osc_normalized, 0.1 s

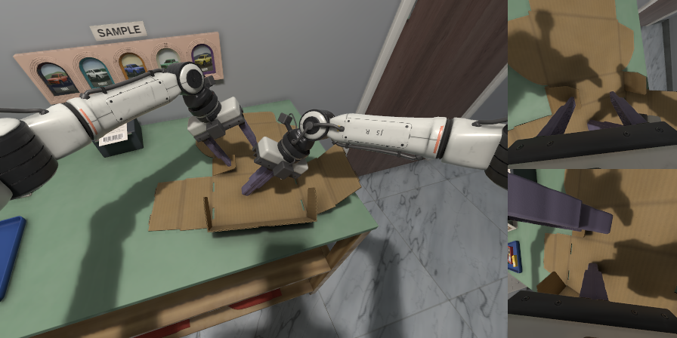R 500 3 776, -3 58 -81, 6 -81 -58, 0. L 592 13 815, 3 -42 -91, 6 -91 42, 85. Base. Head -2 50. Camera 144 -4 1285, 64 -2 -77, -4 -100 0

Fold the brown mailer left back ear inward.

[0.000, 0.000, 0.000, 0.000, 0.000, 0.000, 0.99, 0.001, -0.006, -0.024, 0.000, 0.000, 0.000, -0.32, 0.000, 0.000, 0.000, 0.000, 0.000]
